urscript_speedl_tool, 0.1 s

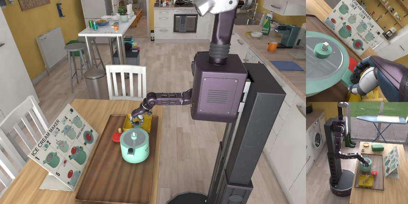R -115 802 955, 1 100 1, -100 1 8, 35, tips 13 15 105, 20 63 105, 5 63 105, -8 34 52, -19 34 46. Base. Camera 956, -1 56 83, 100 2 0

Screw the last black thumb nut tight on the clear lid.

speedl(in_tool([0.002, -0.003, -0.001, 0.01, 0.01, -2.18]), a=5)
rq_move(143)
set_thumb([0.000, 0.000, 0.000])
set_index([0.000, 0.000, 0.000])
set_middle([0.000, 0.000, 0.000])
set_ring([0.000, 0.003, 0.012])
set_little([0.000, 0.000, 0.000])
set_base([0.000, 0.000, 0.00])
